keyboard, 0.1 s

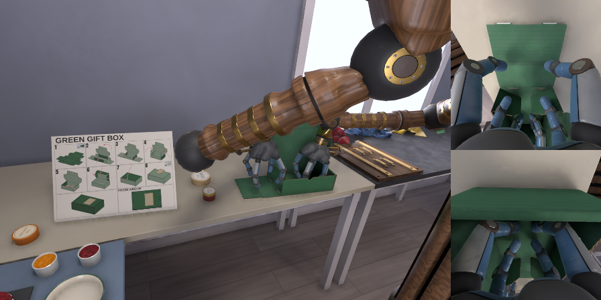R 396 608 988, -19 98 -5, -50 -14 -85, 39, tips 0 -29 178, 29 0 178, 0 30 179, -30 0 179. L 193 576 940, 12 99 3, -84 9 53, 108, tips 0 65 179, 65 0 179, 2 -62 179, -63 1 179. Base. Camera 632, 2 44 90, 100 -4 0

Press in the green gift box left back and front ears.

R> z14 L> d14 w3 z3
